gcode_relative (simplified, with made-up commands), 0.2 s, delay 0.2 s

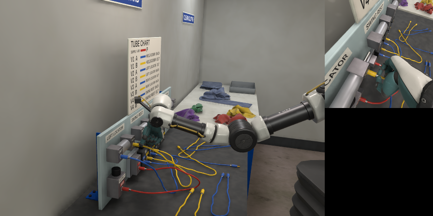R 649 -394 1036, 48 17 -86, -31 -89 -34, 0, tips 17 38 107, 19 53 109, 7 45 63, -10 43 56, -22 42 51. Base. Camera 654 708 1510, -8 -96 -26, -100 7 3

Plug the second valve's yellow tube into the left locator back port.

G91 G1 X-0.4 Y-0.4 Z-1.5
